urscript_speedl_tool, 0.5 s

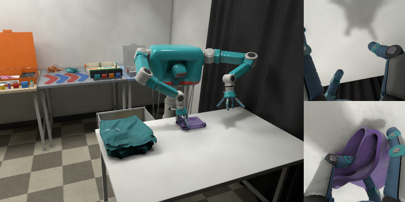R 251 779 1471, 20 98 8, 90 -21 37, 7, tips 0 -9 120, 75 0 122, 0 12 120, -85 0 118. L 593 662 1487, 11 95 -28, 65 15 75, 69, tips 0 41 123, 96 0 108, 0 -41 123, -97 0 108. Base. Camera 1615, 1 39 92, 100 -3 0

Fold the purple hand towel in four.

speedl(in_tool([0.000, 0.017, -0.038, -0.03, 0.01, 0.00]), a=5) # right
rq_move(255) # right
set_thumb([0.000, 0.000, 0.000]) # right
set_index([0.000, 0.000, 0.000]) # right
set_middle([0.000, 0.000, 0.000]) # right
set_ring([0.000, 0.000, 0.000]) # right
speedl(in_tool([0.000, 0.000, 0.000, 0.00, 0.00, 0.00]), a=5) # left
rq_move(115) # left
set_thumb([0.000, 0.000, 0.000]) # left
set_index([0.000, 0.000, 0.000]) # left
set_middle([0.000, 0.000, 0.000]) # left
set_ring([0.000, 0.000, 0.000]) # left
set_base([0.000, 0.000, 0.000])
